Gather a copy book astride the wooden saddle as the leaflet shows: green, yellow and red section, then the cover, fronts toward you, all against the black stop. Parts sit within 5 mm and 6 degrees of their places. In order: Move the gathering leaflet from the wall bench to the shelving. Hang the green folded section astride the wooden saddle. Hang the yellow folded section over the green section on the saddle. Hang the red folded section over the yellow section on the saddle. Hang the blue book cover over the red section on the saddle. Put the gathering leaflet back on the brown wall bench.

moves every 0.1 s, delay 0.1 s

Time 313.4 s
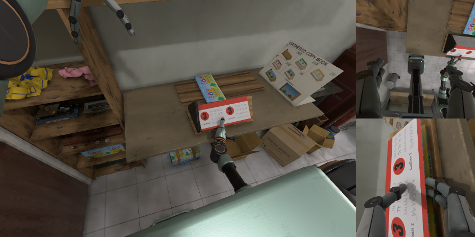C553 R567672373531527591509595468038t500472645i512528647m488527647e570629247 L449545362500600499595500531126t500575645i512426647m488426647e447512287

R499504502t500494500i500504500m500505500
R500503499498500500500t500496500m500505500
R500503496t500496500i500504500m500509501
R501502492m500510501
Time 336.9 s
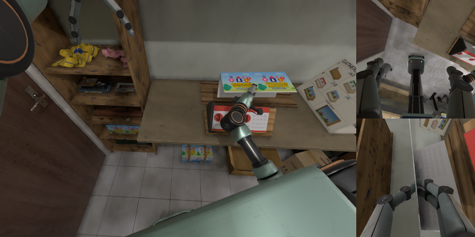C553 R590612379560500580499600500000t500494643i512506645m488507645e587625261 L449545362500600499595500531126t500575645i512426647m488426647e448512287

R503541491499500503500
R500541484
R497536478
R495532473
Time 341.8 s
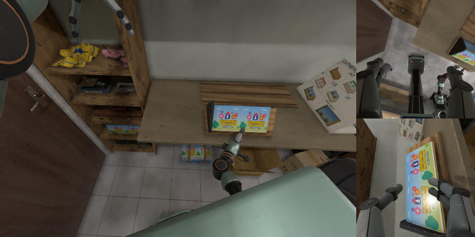C553 R583660347560510579499599488053t500464645i512534646m488535646e571626229 L449545362500600499595500531126t500575645i512426647m488426647e447512287

hold
R500499499
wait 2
R496493506502498499500
R492486514504494499500
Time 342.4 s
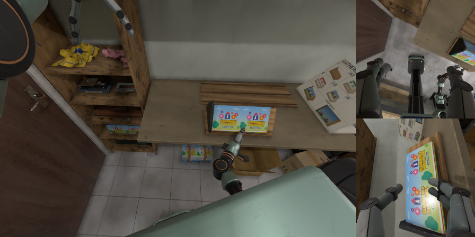C553 R583660347560510579499599488053t500464645i512534646m488535646e571626229 L449545362500600499595500531126t500575645i512426647m488426647e447512287

R487479523506490499500
R484473528508488498500
R480469531509486497500
R478467531508484497500
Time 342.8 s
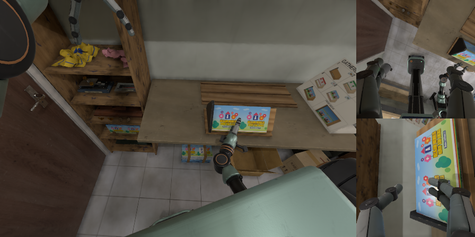C553 R577650358547500588503600499053t500464645i512534646m488535646e573627233 L449545362500600499595500531126t500575645i512426647m488426647e447512287

R476467529508483497500
R475466527508483496500
R474467524507483495500
R473468522506484494500
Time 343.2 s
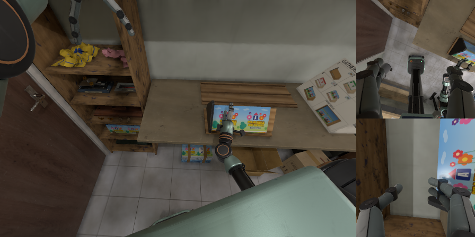C553 R566636372524487596507599512053t500464645i512534646m488535646e577627240 L449545362500600499595500531126t500575645i512426647m488426647e448512287

R472468520506483494500
R472468518505483493500
R472470516504483492500
R471472514503484492500
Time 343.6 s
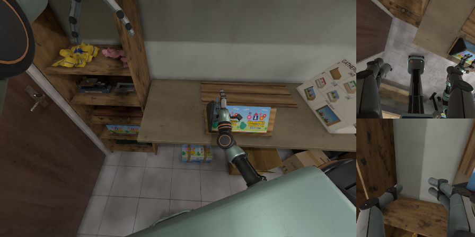C553 R553622381498478598513597522053t500464645i512534646m488535646e581627248 L449545362500600499595500531126t500575645i512426647m488426647e448512287

R471475512502484491500
R472477511501484489500
R475479509500485488500
R477481508499486488500
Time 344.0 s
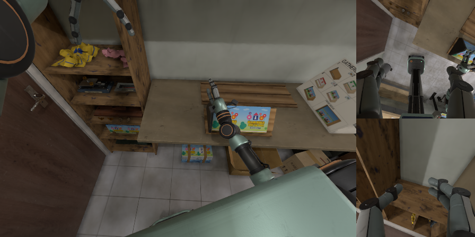C553 R540612387472478594521594528053t500464645i512534646m488535646e585626256 L449545362500600499595500531126t500575645i512426647m488426647e448512287

R478484507498487486500
R481487506498489485500
R486489505496491485500
R490492505495492485500
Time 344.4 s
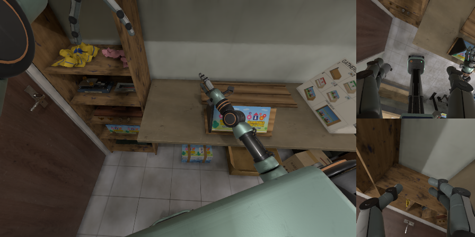C553 R531607390452489587535589530053t500464645i512534646m488535646e589623265 L449545362500600499595500531126t500575645i512426647m488426647e447512287

R495494505494494484500
R499496505494496483500
R505498506493499483500
R510498506493501483500
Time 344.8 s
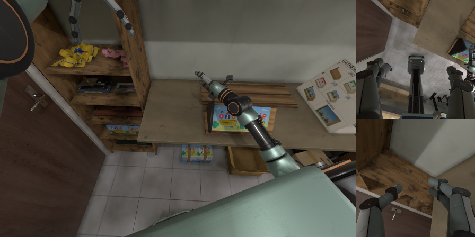C553 R530606393446510583554580526053t500464645i512534646m488535646e594619273 L449545362500600499595500531126t500575645i512426647m488426647e447512286

R516498506493503484500
R521499507492505484500
R525498506492508485500
R528497505493510486500
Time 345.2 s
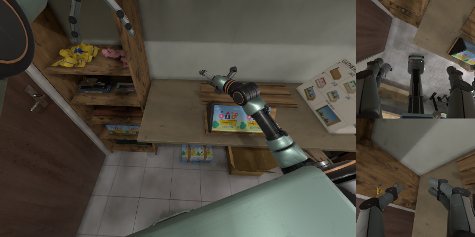C553 R538606397455532584573567513053t500464645i512534646m488535646e599613280 L449545362500600499595500531126t500575645i512426647m488426647e447512286

R530497504493511487500
R530497503493512488500
R525498500495510491500
R518499499496507494500
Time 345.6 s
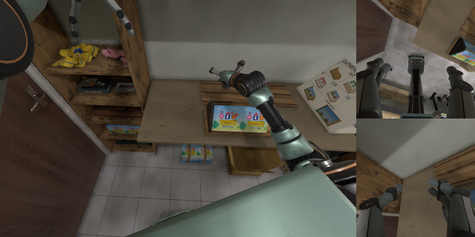C553 R551606399476547585584553494053t500464645i512534646m488535646e602609284 L449545362500600499595500531126t500575645i512426647m488426647e447512286

R509499498498504497500
hold
hold
R499499498
hold
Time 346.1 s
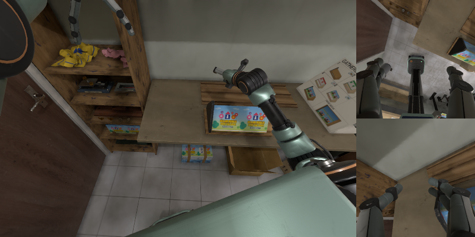C553 R555606399483549585586550489053t500464645i512534646m488535646e603608285 L449545362500600499595500531126t500575645i512426647m488426647e447511286

B499497500
B498493500
B496488501
B495484501
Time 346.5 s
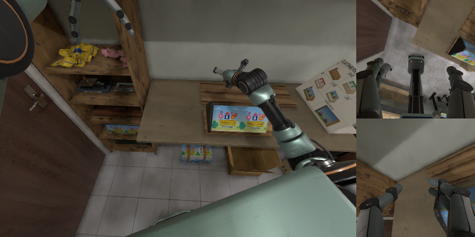C553 R555606399483549585586550489053t500464645i512534646m488535646e603608285 L449545362500600499595500531126t500575645i512426647m488426647e448512286

B493479502
B492474502
R501499499 B490470502
B489466502
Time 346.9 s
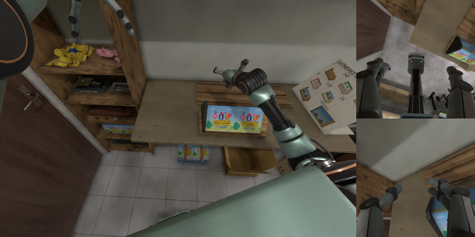C553 R555606399483549585586550489053t500464645i512534646m488535646e602608285 L449545362500600499595500531126t500575645i512426647m488426647e447511286

B488461503
B487458504
B485454504
B485451503
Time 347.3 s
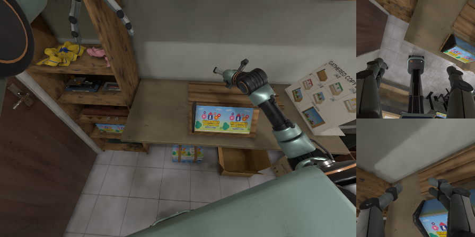C553 R555606399483549585586550489053t500464645i512534646m488535646e601608285 L449545362500600499595500531126t500575645i512426647m488426647e446511286

B484447504
B482443504
B481442504
B480438505
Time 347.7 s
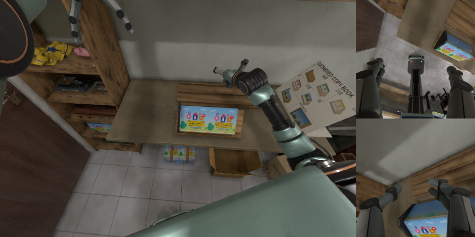C553 R555606399483549585586550489053t500464645i512534646m488535646e600608285 L449545362500600499595500531126t500575645i512426647m488426647e445511286

B480437505
B480435505
B479431505
B478431505
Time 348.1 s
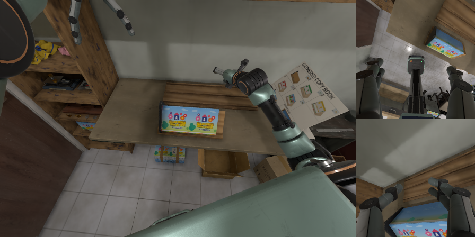C553 R555606399482549585586550489053t500464645i512534646m488535646e599608285 L449545362500600500595500531126t500575645i512426647m488426647e444512287

B477429505
B478430505
B478429505
B478430505
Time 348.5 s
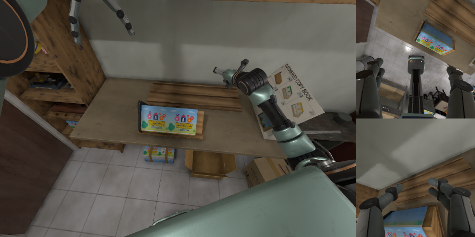C553 R555606399482549585586550489053t500464645i512534646m488535646e598608285 L449545362500600499595500531126t500575645i512426647m488426647e443512287

B478428506
B478430506
B478431505
B478431505
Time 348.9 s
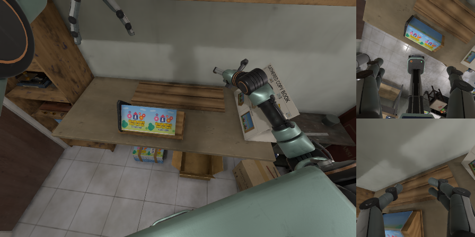C553 R555606399482549585586550489053t500464645i512534646m488535646e599608285 L449545362500600499595500531126t500575645i512426647m488426647e443512286

B479434505
B479433505
B480436505
B481440505
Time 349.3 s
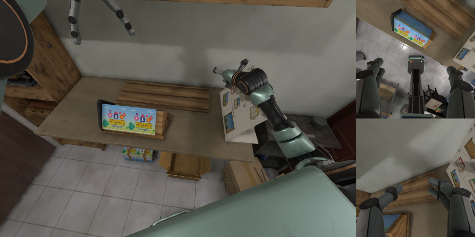C553 R555606399482549585586550489053t500464645i512534646m488535646e599608285 L449545362500600499595500531126t500575645i512426647m488426647e444512287

B481441504
B483445504
B484448504
B485452504
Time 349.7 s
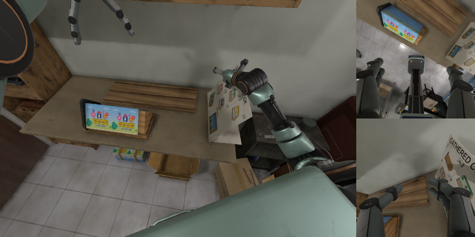C553 R555606399482549585586550489053t500464645i512534646m488535646e599608285 L449545362500600499595500531126t500575645i512426647m488426647e444512287

B485454503
B487460503
B489464503
B490467503
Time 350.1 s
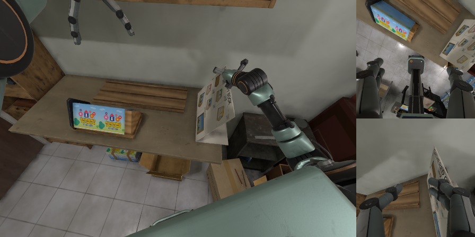C553 R555606399482549585586550489053t500464645i512534646m488535646e599608285 L449545362500600499595500531126t500575645i512426647m488426647e444512286

B491472502
B492476501
B494481501
B495485501
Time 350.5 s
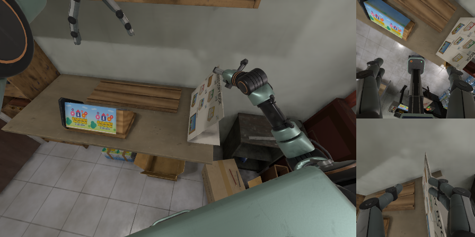C553 R555606399482549585586550489053t500464645i512534646m488535646e600608285 L449545362500600499595500531126t500575645i512426647m488426647e445512286

B497490501
B498494501
hold
hold
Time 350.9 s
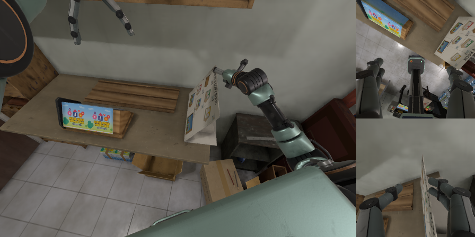C553 R555606399482549585586550489053t500464645i512534646m488535646e601608285 L449545362500600499595500531126t500575645i512426647m488426647e446512286

hold
hold
hold
R506505498
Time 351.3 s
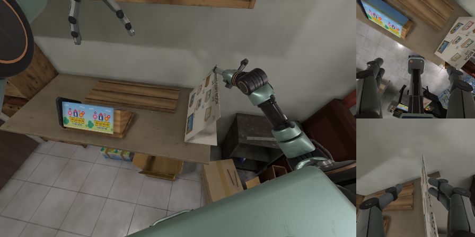C553 R555606399482549585586550489053t500464645i512534646m488535646e603608285 L449545362500600499595500531126t500575645i512426647m488426647e448512286

R510513498
R511519499500499500500
R509521499
R503521499
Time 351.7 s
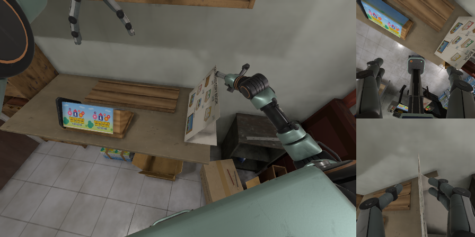C553 R559613399482550585586550489053t500464645i512534646m488535646e606607283 L449545362500600499595500531126t500575645i512426647m488426647e447512286

R495520499
R490516500
R490514500t500504500i500496500m500496500
R491513500t500511500i500488500m500488500
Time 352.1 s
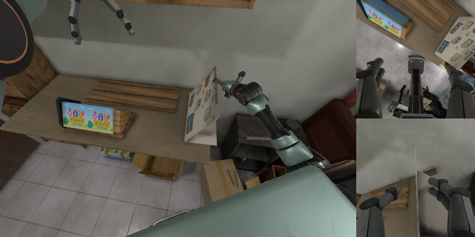C553 R557622399482550585586550489053t500464645i512534646m488535646e602611280 L449545362500600499595500531126t500575645i512426647m488426647e447512286

R492512499t500511500m500488500
R493511499t500503500i500498500m500498500
R493509499t500513496i500490497m500490497
R495504499t500502500i500499500m500498500
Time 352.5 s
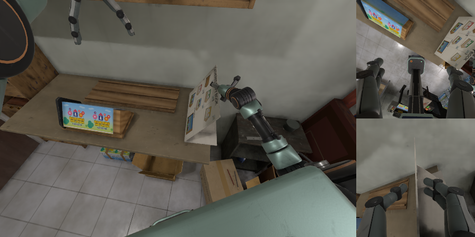C553 R554627400482550585586550489034t500474645i512524646m488525646e596616279 L449545362500600499595500531126t500575645i512426647m488426647e447512286

Rt500513496i500489497m500489497
R499499498t500498502i500501501m500501501
Rt500504500i500496500m500496500
Rt500497503i500501502m500501502
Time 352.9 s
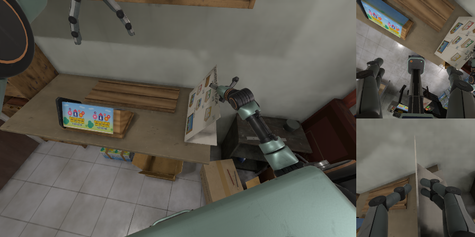C553 R553628400482550585586550489019t500482644i512518645m488518645e594617278 L449545362500600499595500531126t500575645i512426647m488426647e448512286

Rt500502501i500498501m500498501
Rt500502501i500497501m500497501
Rt500504500i500496500m500496500
Rt500504500i500496500m500495500
Rt500504500i500495500m500495500
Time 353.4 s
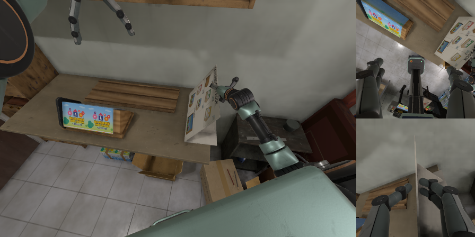C553 R553628400482550585586550489013t500485645i512515646m488515647e594617278 L449545362500600499595500531126t500575645i512426647m488426647e447512286

Rt500504500m500495500
Rt500504500i500495500m500495500
Rt500504500i500495500m500495500
Rt500504500i500495500m500501500
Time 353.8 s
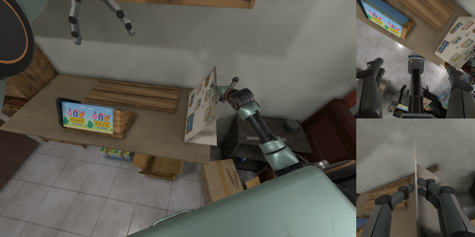C553 R553628400482550585586550489003t500490645i512510647m488510647e594617278 L449545362500600499595500531126t500575645i512426647m488426647e447512286

Rt500504501i500497500m500502500
Rt500509496i500492496m500491496
Rt500520487i500482490m500481491
Rt500529479i500473484m500473486
hold
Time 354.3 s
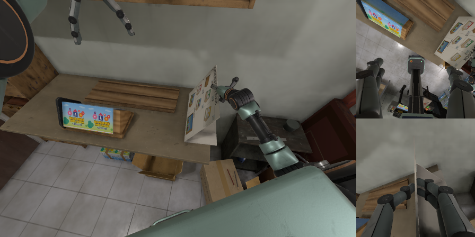C553 R553629400482550585586550489000t500494644i512507646m488507646e594617278 L449545362500600499595500531126t500575645i512426647m488426647e447512286

hold
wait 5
R500497498
hold
R499497498
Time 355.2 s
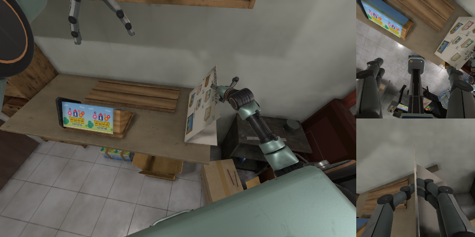C553 R553628400482550585586550489000t500494644i512507646m488507646e594617278 L449545362500600499595500531126t500575645i512426647m488426647e447511286

hold
hold
R499488498
R499477498
R496469498
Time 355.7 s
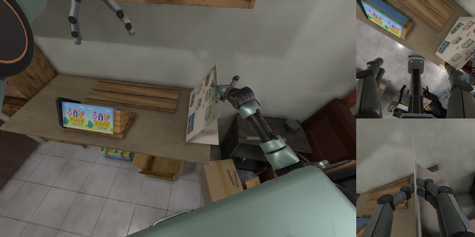C553 R553625400482550585586550489000t500494644i512507646m488508646e594616279 L449545362500600499595500531126t500575645i512426647m488426647e447511286

R492465498500499500500
R483466497500496500500
R476469495500492500500 L498500496
R475480491500488501500
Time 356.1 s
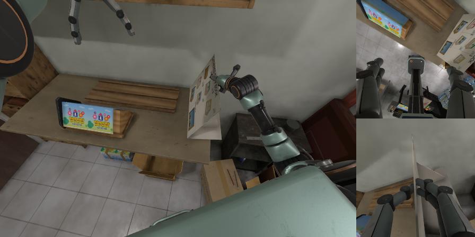C553 R548612399479550584587549493000t500494644i512506646m488508646e594614284 L449545362500600499595500531126t500575645i512426647m488426647e447511286

R477490488501485501500
R478495487501483500500
R478496487500483500500
R478497488500483501500
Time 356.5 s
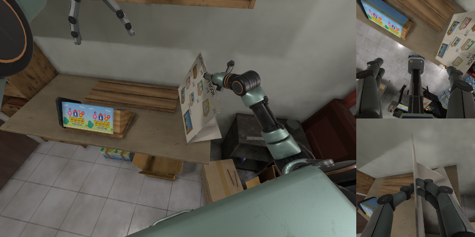C553 R537608395461550577586549512000t500494644i512506646m488508646e595613286 L449545362500600499595500531126t500575645i512426647m488426647e447511286

R477497488500483501500
R477497488500483500500
R477498488500484500500i500477487m500474486
R477498488500484501500
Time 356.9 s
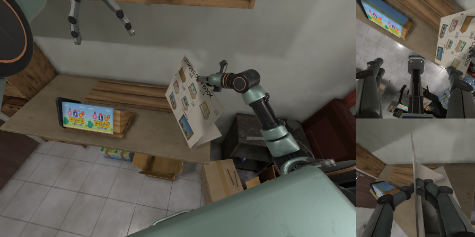C553 R527608390443550565580549533000t500494644i512506646m488508646e594612287 L449545362500600499595500531126t500575645i512426647m488426647e447511286

R477498488500483501500
R478498488500483500500
R478498488500483500500
R477498488500483501500
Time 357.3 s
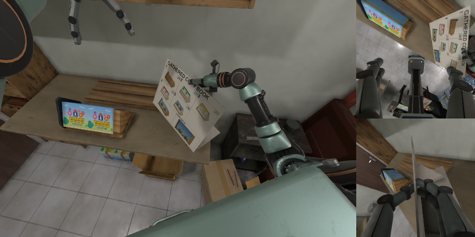C553 R517608385428550549570549552000t500494644i512506646m488508646e589613290 L449545362500600499595500531126t500575645i512426647m488426647e447511286

R477498488500483501500
R477498488500484500500
R477498488500484500500
R477498488500483500500
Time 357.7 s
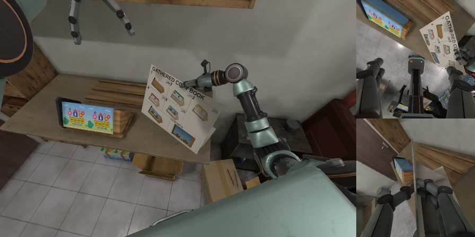C553 R507608380418550530555549568000t500494644i512506646m488508646e581614295 L449545362500600499595500531126t500575645i512426647m488426647e448511286

R477499488500484500500
R477500489500484500500
R477501489499483500500
R476501488499483500500
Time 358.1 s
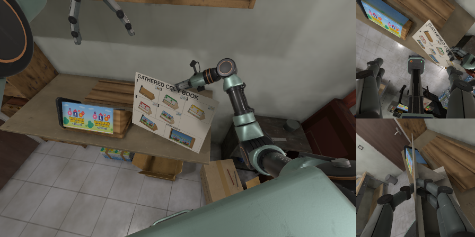C553 R497609376414550508536549579000t500494644i512506646m488508646e570614300 L449545362500600499595500531126t500575645i512426647m488426647e448511286

R476502488500484500500
R478504489500485500500
R481506490500487500500
R488510493500491500500
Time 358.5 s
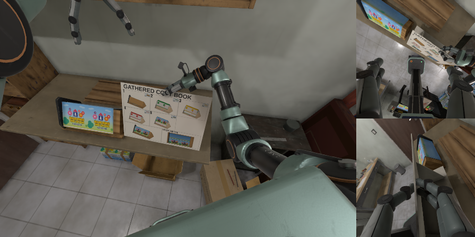C553 R488611371414550488516549585000t500494644i512506646m488508646e558611305 L449545362500600499595500531126t500575645i512426647m488426647e448511286

R495512496
R500508498
hold
hold
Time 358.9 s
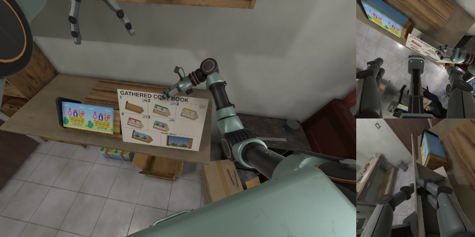C553 R485616370415550483512549586000t500494644i512506646m488508646e554610306 L449545362500600499595500531126t500575645i512426647m488426647e448511286

hold
R501506498
R502514498499499500500
R503517499
